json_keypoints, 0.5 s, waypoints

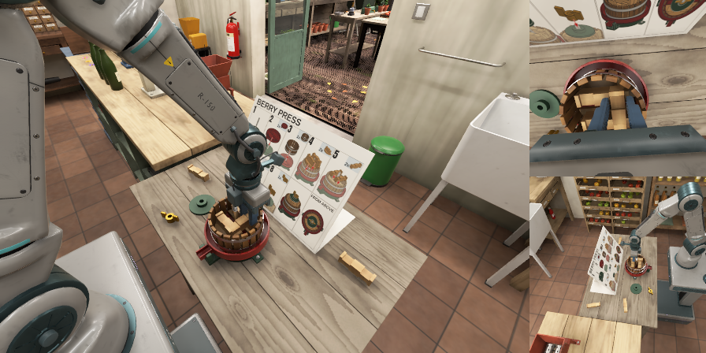R 440 33 105, -1 0 -100, 0 -100 0, 27. Base. Camera 222 -280 582, 49 56 -67, 76 -65 0
{"arm": {"points": [441.1, 33.6, 224.9, 440.1, 56.9, 104.8, 440.2, 9.8, 104.9]}, "base": [0.0, 0.0, 0.000]}

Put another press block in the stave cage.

{"arm": {"points": [440.9, 37.1, 252.9, 441.1, 60.2, 132.8, 441.3, 13.2, 132.9]}, "base": [-0.3, 0.0, 0.000]}
